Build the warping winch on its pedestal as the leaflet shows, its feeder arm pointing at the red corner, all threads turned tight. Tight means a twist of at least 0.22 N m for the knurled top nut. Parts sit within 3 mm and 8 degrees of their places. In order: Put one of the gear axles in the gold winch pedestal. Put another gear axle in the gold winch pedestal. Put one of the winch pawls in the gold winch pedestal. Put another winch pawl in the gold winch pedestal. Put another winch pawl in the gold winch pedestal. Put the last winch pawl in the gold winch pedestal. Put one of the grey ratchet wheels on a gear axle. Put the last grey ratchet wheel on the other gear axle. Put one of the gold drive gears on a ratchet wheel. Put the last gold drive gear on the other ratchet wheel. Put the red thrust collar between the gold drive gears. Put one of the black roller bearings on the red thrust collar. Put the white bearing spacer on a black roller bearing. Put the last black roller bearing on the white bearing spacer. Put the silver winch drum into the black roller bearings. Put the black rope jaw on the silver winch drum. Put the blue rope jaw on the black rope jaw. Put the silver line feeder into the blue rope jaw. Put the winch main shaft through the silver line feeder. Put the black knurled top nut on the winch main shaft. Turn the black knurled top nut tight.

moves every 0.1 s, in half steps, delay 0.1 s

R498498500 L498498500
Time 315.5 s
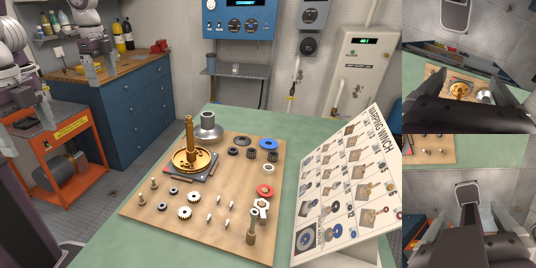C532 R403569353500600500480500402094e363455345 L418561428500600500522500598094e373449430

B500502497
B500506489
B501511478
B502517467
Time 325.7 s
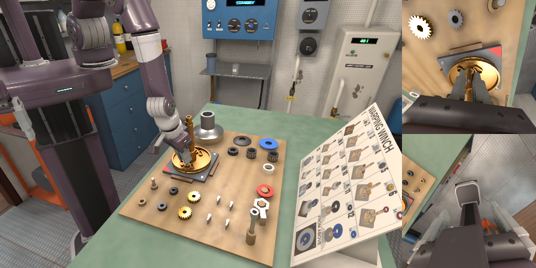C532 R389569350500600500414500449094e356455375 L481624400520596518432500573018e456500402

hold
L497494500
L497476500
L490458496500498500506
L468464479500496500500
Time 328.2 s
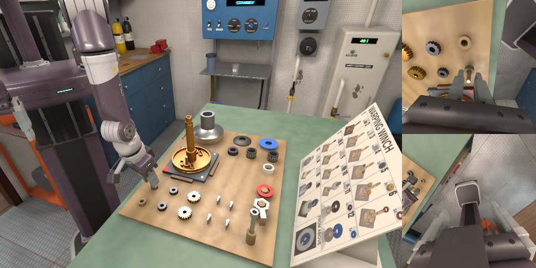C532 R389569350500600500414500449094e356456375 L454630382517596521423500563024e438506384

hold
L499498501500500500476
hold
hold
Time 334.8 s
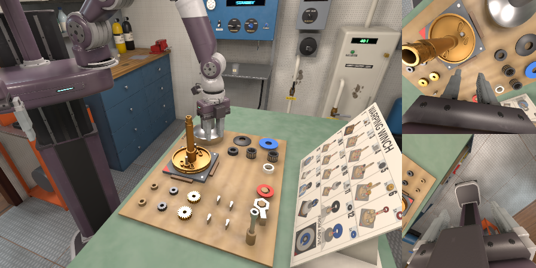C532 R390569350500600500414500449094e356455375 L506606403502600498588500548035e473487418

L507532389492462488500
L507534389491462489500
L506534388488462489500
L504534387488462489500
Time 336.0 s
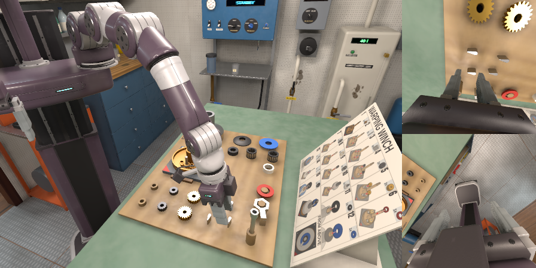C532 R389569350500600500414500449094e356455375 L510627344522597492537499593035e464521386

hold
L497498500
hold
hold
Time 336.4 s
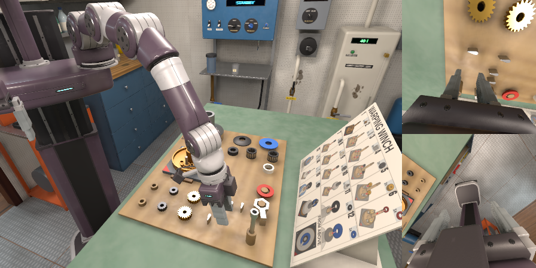C532 R389569350500600500414500449094e356455375 L510627345522597491537500593035e464521386

L509494514500498500500
L525490534
L543486556500498500500
L555482573500496500500
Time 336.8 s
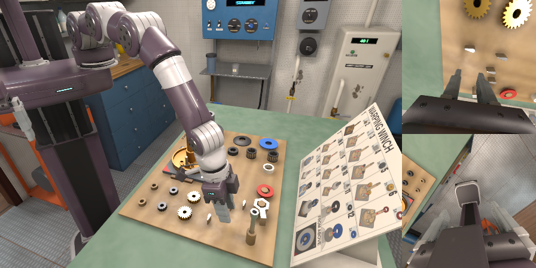C532 R389569350500600500414500449094e356455375 L513627347522597491537500593035e465520388

L549492565
L530510541
L511516518
hold
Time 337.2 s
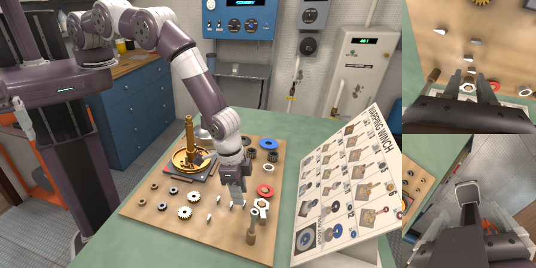C532 R390569350500600500414500449094e356455375 L522626359522597491535500594035e472520395

hold
L497496500
hold
L500508503500502500500
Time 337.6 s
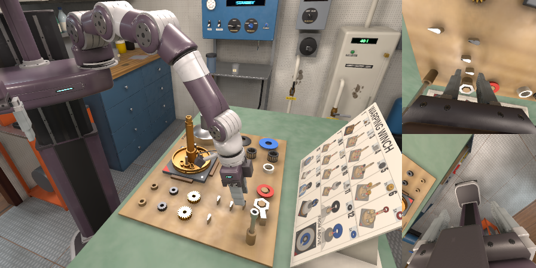C532 R389569350500600500414500449094e356455375 L523628360522597492535500594035e472521395

L502522504500504500500
L500528503500504500500
L499522501
L497514500
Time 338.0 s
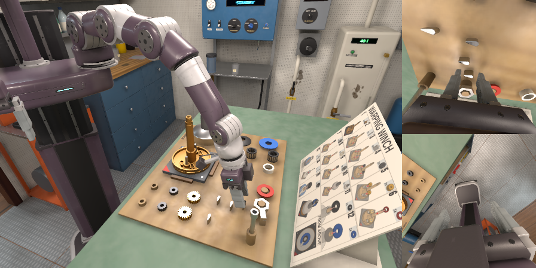C532 R390569350500600500414500449094e356455375 L523632360522597491537500593035e472525395

L497506500
L497502500
L499498501
hold
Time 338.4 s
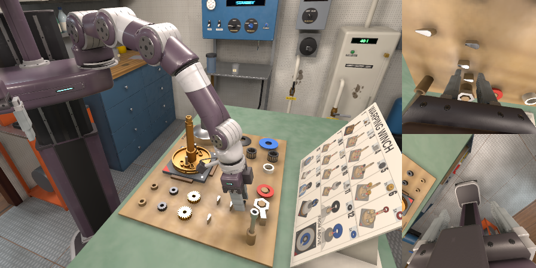C532 R389569350500600500414500449094e356455375 L523634360522597491537500593035e472528395

L499496501499500499465
L497496500
hold
hold
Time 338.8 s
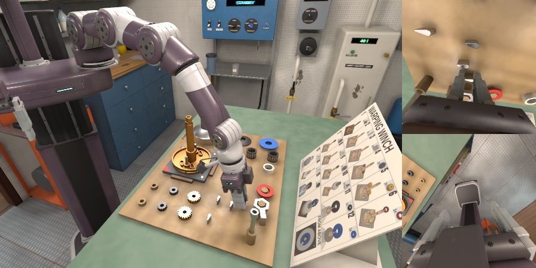C532 R390569350500600500414500449094e356455375 L524634360522597491537500593021e472527396

hold
hold
L496476504503504500500
L493456510504512501500
L483458530510538504500
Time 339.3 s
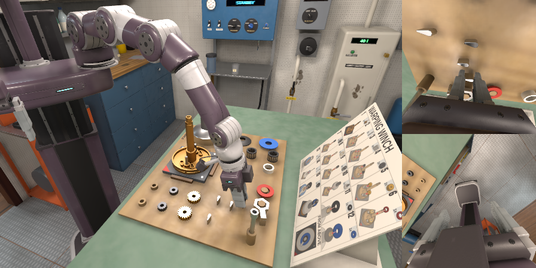C532 R390569350500600500414500449094e356455375 L523631361522597491539500592021e472526396

L472474553517566508500
L467484568522580509500
L466486572520586511500
L466486569517588511500
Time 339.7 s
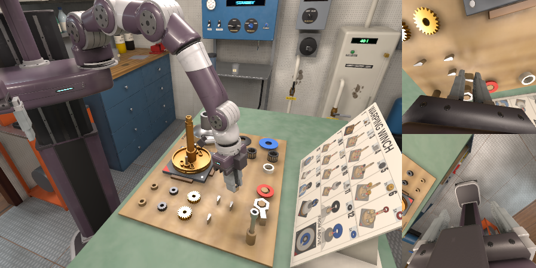C532 R389569350500600500414500449094e356455375 L518626372514599494577493564021e474515399

L464486571515588514500
L464486571512588514500
L464486571509588514500
L466486569505588515500
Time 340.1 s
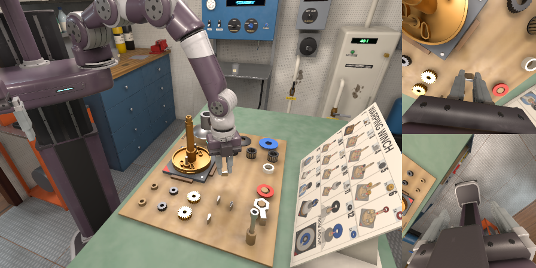C532 R390569350500600500414500449094e356455375 L512624386503600498600497504021e476508406

L466486569501590514500
L463488569495590514500
L461490568492588514500
L460492567491588516500
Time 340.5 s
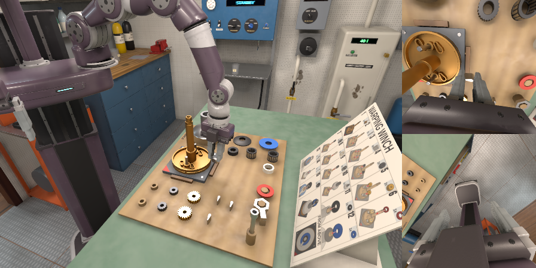C532 R390569350500600500414500449094e356455375 L505621400492600498582506443021e478503414

L460494564486588515500
L458496562484586515500
Re499500501 L461500557483578512500e515496536
L473510541488554508500
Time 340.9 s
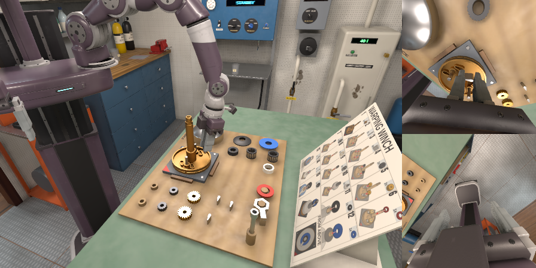C532 R390569350500600500414500449094e356455375 L498621414480598497533504406021e480501423

L484520520493528505500
L492516509
L497506503500504500500
L497498500
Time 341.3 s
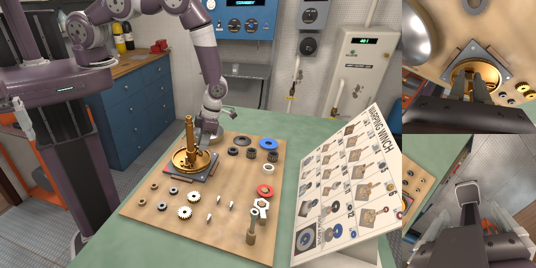C532 R390569350500600500414500449094e356456375 L495624418476597497514500401021e483503426

hold
hold
hold
L499498501
hold
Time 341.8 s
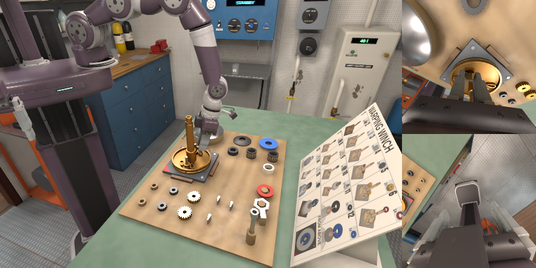C532 R390569350500600500414500449094e356456375 L495624418476597497513500401021e483503426

L499498501
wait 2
L497500500500498500500
L497504500
L499506501500498500500
L499506501
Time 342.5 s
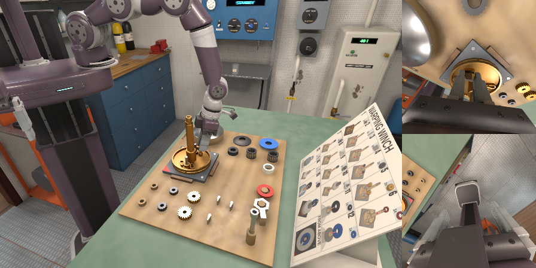C532 R389569350500600500414500449094e356456375 L495625418476597497514500401021e483504426

L497504500
L497504500
L497504500
L497506500
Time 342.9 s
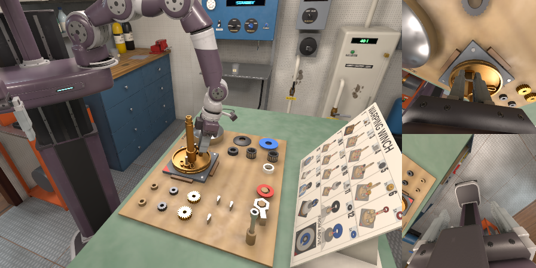C532 R390569350500600500414500449094e356456375 L495626418476597497515500401021e483505426

L497504500
hold
hold
L497498503500500500510
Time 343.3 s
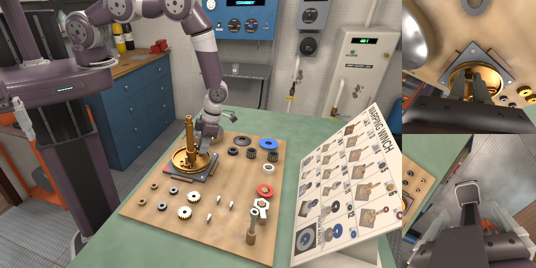C532 R390569350500600500414500449094e356456375 L495627418476597497515500401021e484506426

L497498503500500500507
L497498500
hold
L497494500
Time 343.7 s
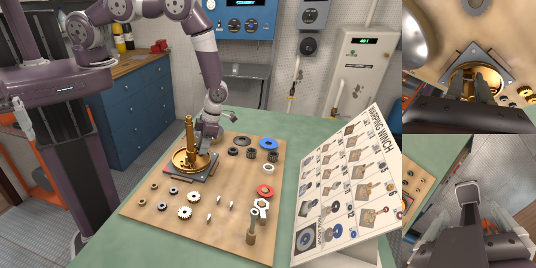C532 R389569350500600500414500449094e356456375 L495628418476597497515500401028e484506427

L497476500499498499500
L501458496501494499494
L514460470503476497500
L529474442507456495500
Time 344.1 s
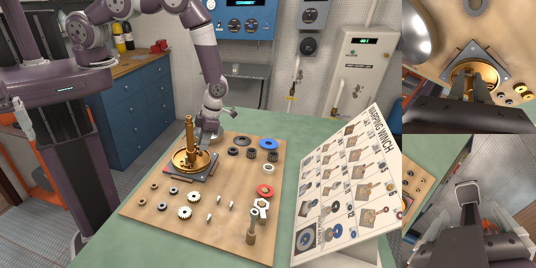C532 R390569350500600500414500449094e356456375 L496622417477597496518501402022e483502427

L538490421508438494500
L536500408507430493500
L529506401505428491500
L519508400504428493500
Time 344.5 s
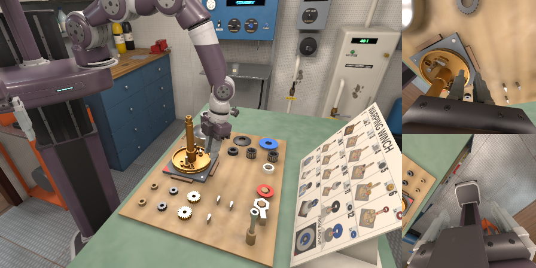C532 R390569350500600500414500449094e356456375 L504621399484598493560504420022e481503418

L512510399501426493500
L509510399500428494500
L506510402500430494500
L505512412498438496500
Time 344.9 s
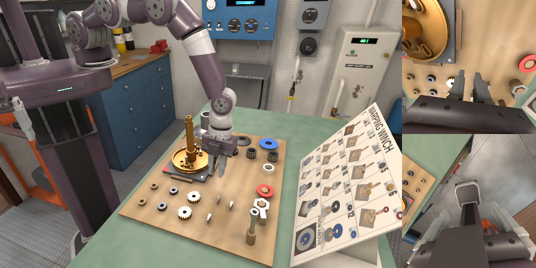C532 R389569350500600500414500449094e356455375 L506623378493599489592502461022e477507406

L502520442497458497500
L502524472497478497500
L500516492
hold
